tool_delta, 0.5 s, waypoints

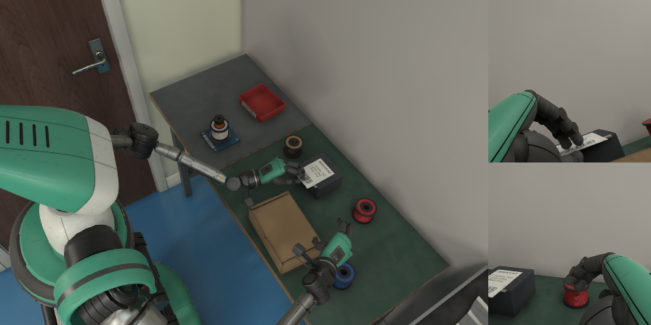R 254 1099 552, -6 66 75, 82 -40 42, 69, tips 15 5 124, 24 89 125, 6 89 125, -10 40 66, -22 39 60. L 196 1154 775, 87 48 4, -45 84 -30, 5, tips 15 -36 124, 24 -54 125, 6 -59 125, -9 -40 58, -22 -40 53. Base. Camera 1235, 1 81 59, 100 -1 0

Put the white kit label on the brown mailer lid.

R500500500500500500499t500500500i500500500m500500500r500500500l500500500 L500500500500500500513t500507500i500493501m500497501r500500507l500500504 B500500500
